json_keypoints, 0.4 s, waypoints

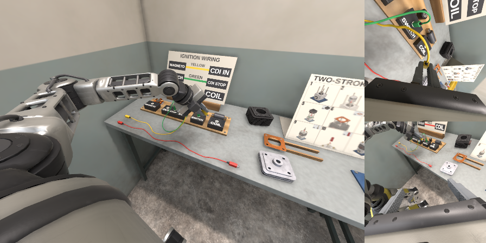R 265 -235 311, 34 69 -64, 88 -48 -5, 110. L 503 211 151, 61 -34 -71, 53 -49 69, 12. Base. Head 35 40. Camera 110 48 447, 63 44 -64, 57 -82 0
{"right": {"points": [224.8, -317.7, 388.0, 208.0, -203.8, 314.6, 322.1, -265.9, 307.5]}, "left": {"points": [429.4, 252.2, 236.8, 511.3, 203.6, 162.2, 494.4, 219.2, 140.2]}, "base": [0.0, 0.0, 0.000], "head": [0.605, 0.700]}

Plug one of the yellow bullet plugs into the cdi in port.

{"right": {"points": [224.8, -317.6, 388.1, 208.1, -203.8, 314.6, 322.2, -265.9, 307.6]}, "left": {"points": [444.5, 291.8, 241.4, 529.3, 279.5, 156.8, 522.9, 297.3, 150.2]}, "base": [-0.1, 0.0, 0.000]}
